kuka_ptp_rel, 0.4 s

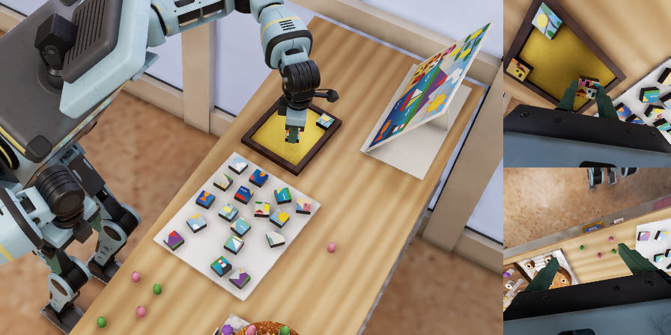R joints 152 58 -92 127 -60 100 -109, 357 -244 223, 0 0 -100, 0 100 0, 110. L joints 135 64 -107 102 -83 87 65, 499 379 72, 0 0 -100, 48 -88 0, 35. Torso joints 383. Base. Camera 1023 -700 1579, -29 50 -81, 82 57 5

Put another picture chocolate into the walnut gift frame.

R: PTP_REL {A1 -0.03, A2 0.04, A3 -0.02, A4 -0.04, A5 -0.04, A6 0.01, A7 -0.08}
L: PTP_REL {A1 -0.79, A2 10.96, A3 1.62, A4 -1.86, A5 -2.63, A6 2.95, A7 -32.83}
L: GRIP(31.0)
